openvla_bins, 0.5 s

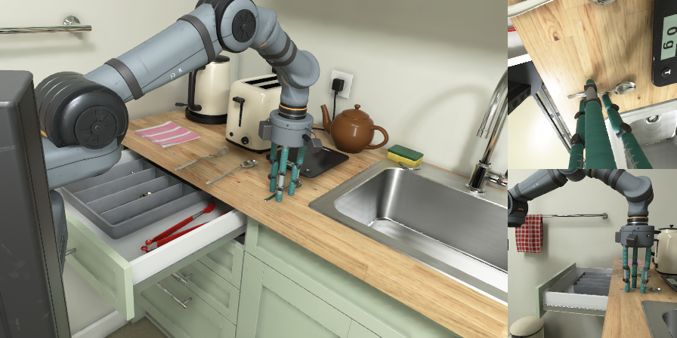R 68 54 1003, -9 89 45, 23 -42 88, 39. Base. Camera 1407, 9 -89 -44

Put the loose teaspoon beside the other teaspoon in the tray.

128 129 128 128 130 129 0 128 128 128
